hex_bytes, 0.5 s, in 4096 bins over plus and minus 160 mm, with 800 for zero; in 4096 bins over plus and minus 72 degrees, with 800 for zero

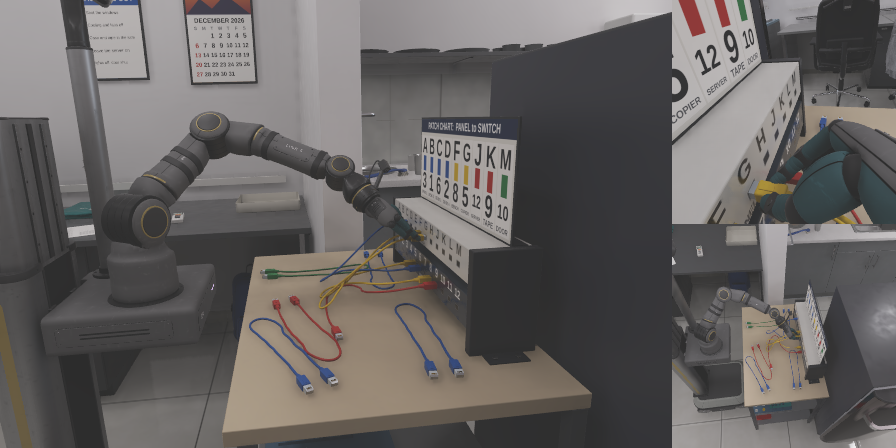R 159 246 911, 75 65 11, 4 12 -99, 2, tips 12 28 104, 13 48 105, 5 37 54. Base. Camera 394, -1 23 97, 100 3 0

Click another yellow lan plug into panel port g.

8427DA83D7DC7FA882FFF7FF8087F18017F97F08008037F0800800800
